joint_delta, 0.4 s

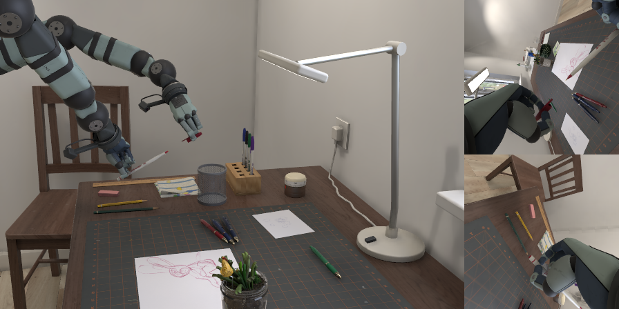R joints 136 11 28 115 1 4 -86, 491 -37 129, 40 -14 -91, 11 99 -10, 0, tips 15 30 90, 16 44 91, 5 38 53, -9 36 47. L joints 119 0 23 58 -25 -29 -74, 658 -38 214, 44 -13 -89, 3 99 -13, 0, tips 15 -29 90, 16 -46 91, 5 -38 53, -9 -37 47. Torso joints 656. Camera 463 -1209 563, 23 92 -31, 97 -24 1

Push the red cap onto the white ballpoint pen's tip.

R490488504478499493498500t501511495i502488492m500500500r500500500 L531508488571499565487501t502488495i502512493m500500500r500500500
